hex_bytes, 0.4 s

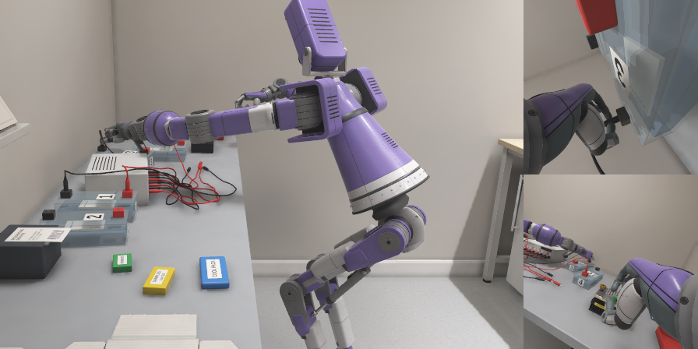R -68 366 2212, -39 83 -41, -86 -48 -15, 10, tips 17 29 107, 18 65 108, 7 44 74, -10 40 66. L -572 423 1871, -95 30 -7, 8 0 -100, 3, tips 18 -34 106, 18 -58 109, 6 -45 63, -10 -43 56. Base. Camera 518, 1 27 96, 100 -4 0

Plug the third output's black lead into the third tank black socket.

800800800800800800E618008008008008008008008008008008008007837FF6ED800800800DF87FF83A8057F07977F780080D84B800810841800800800
